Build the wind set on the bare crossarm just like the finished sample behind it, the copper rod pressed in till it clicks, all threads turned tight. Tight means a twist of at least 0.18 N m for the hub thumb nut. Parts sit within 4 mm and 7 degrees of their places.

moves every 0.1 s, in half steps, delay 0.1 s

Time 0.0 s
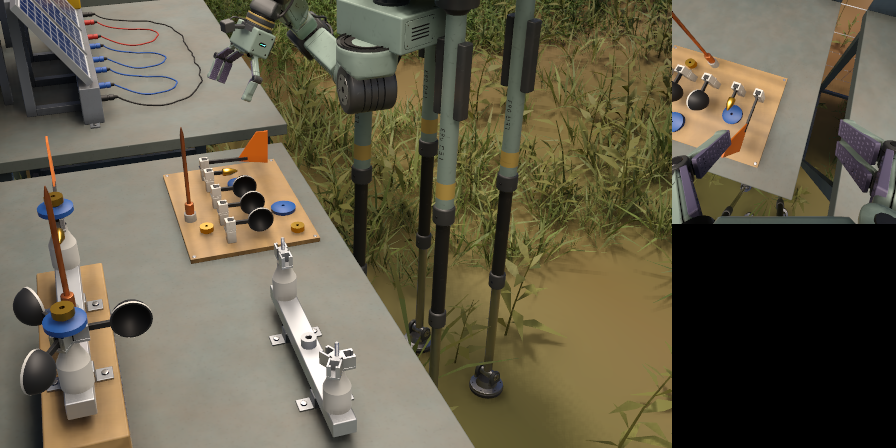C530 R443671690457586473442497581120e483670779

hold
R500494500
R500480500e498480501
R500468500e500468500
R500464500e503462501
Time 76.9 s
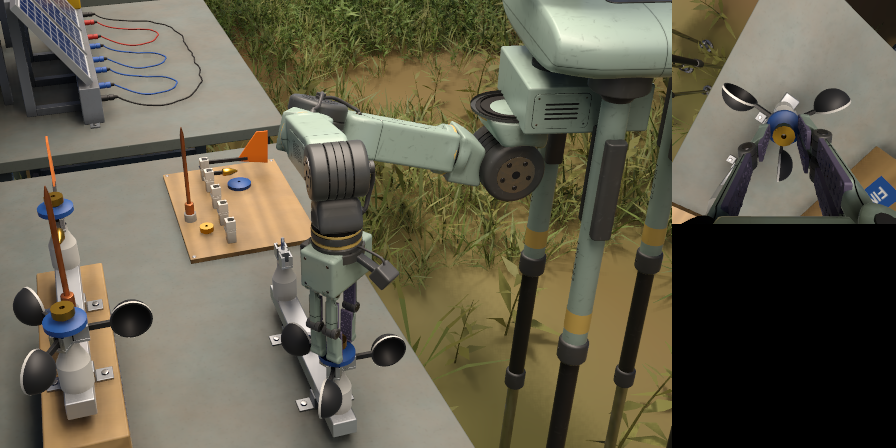C530 R503672477500600500450500413035e493636563

R500500500500374500500e500496500
R500500500500378500500
R500498500500386500486
R498502501500426500500
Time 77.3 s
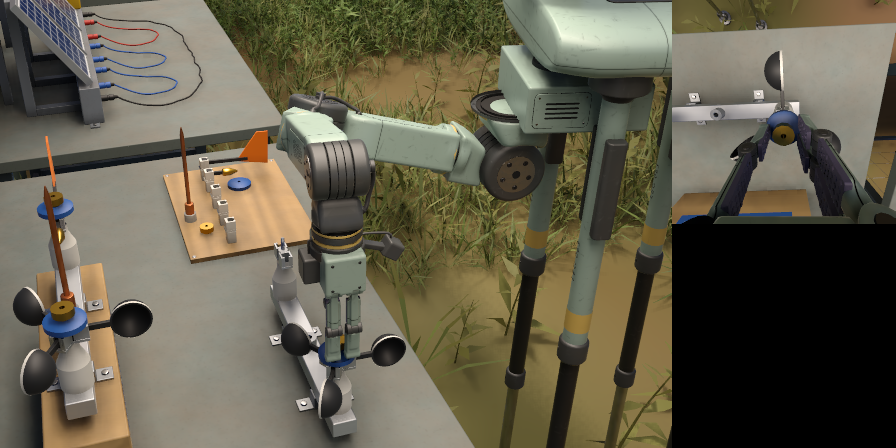C530 R503672477500600500537500407035e493636563

R497502499500470500500
hold
hold
hold
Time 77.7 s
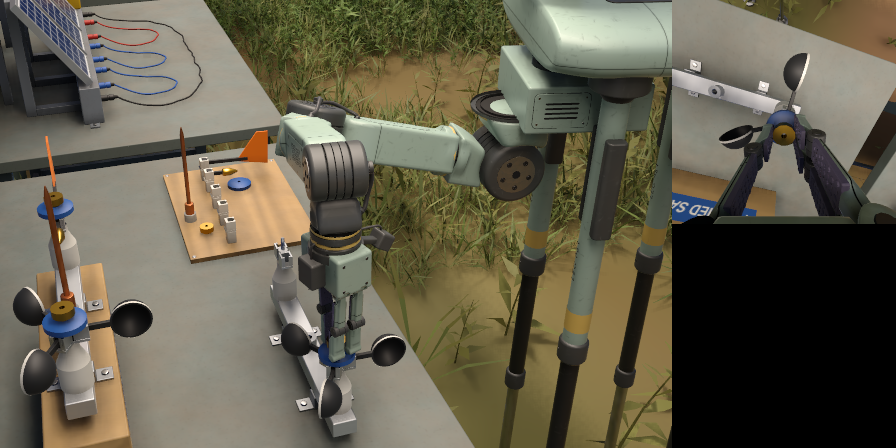C530 R502672477500600500558500418025e492638563

R502498499500508500500
R502498499500550500500
R502498499500596500500
R502498499500618500500e509468507
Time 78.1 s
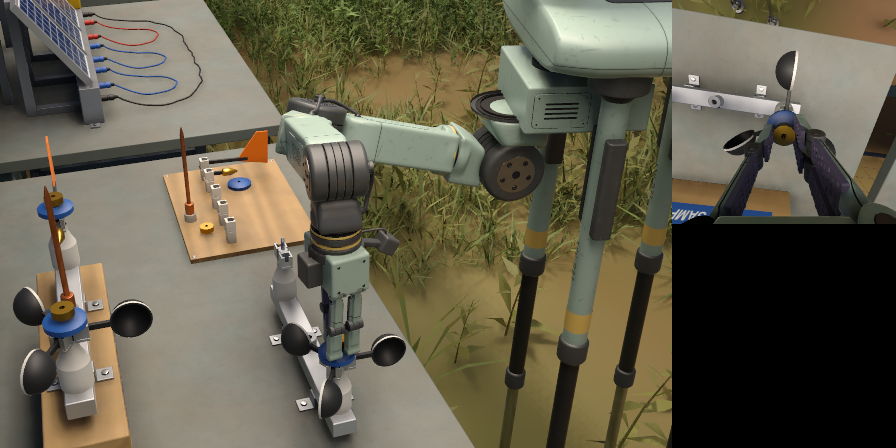C530 R502672477500600500536500407024e492637563

R502498499500622500500
R502498499500624500500
R502498499500624500500
R502498499500626500500
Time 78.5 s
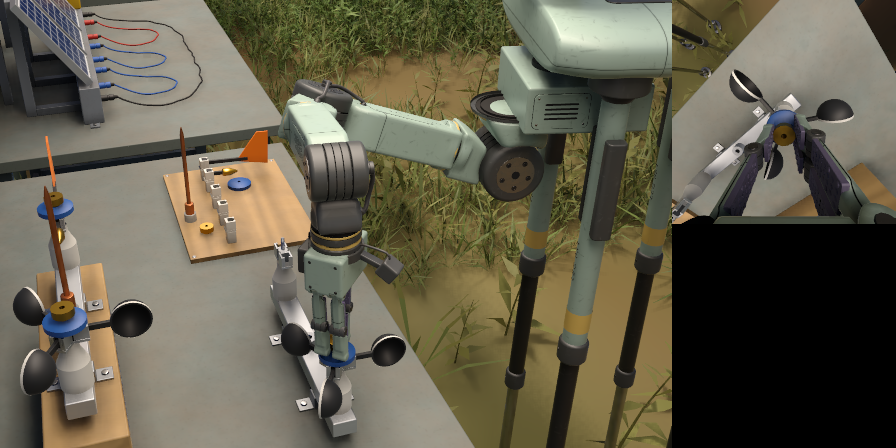C530 R503672477500600500451500413024e494631565

R502498499500624500500
R502498499500622500500e504492499
R502498499500624500500
R502498499500626500500e499504496
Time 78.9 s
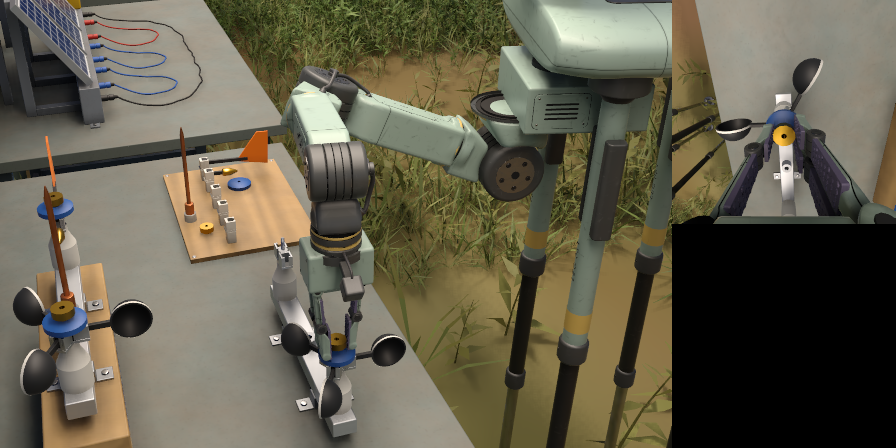C530 R502672477500600500401500485024e496626566

R502498499500622500500e499502498
R502498499500624500500e499502498
R502498499500622500500e499502498
R502498499500624500500
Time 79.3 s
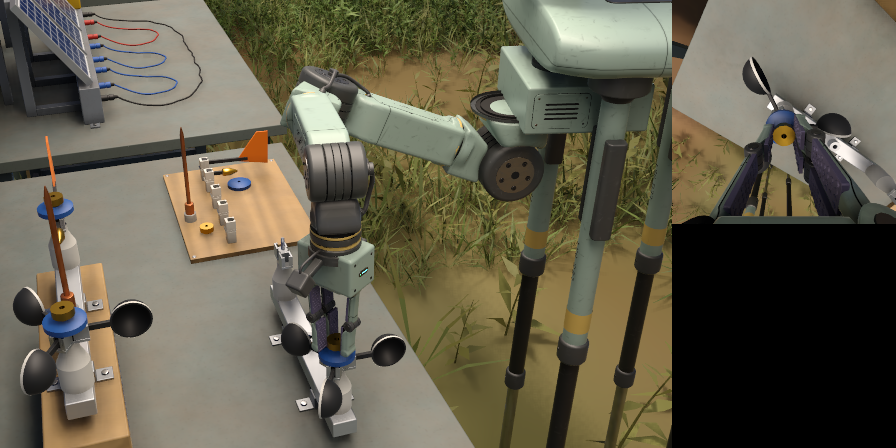C530 R502673477500600500427500568024e496626566

R502498499500622500500e499502498
R502498499500626500500
R502498499500622500500e499506496
R502498499500624500500e499502498
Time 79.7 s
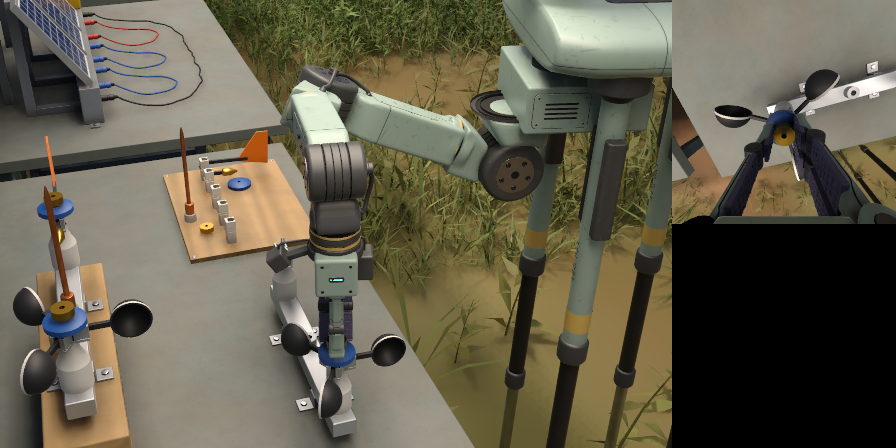C530 R502673477500600500507500600024e496626566

R502498499500624500500
R502498499500622500500
R502498499500616500510e504492500
R501498497500572500500
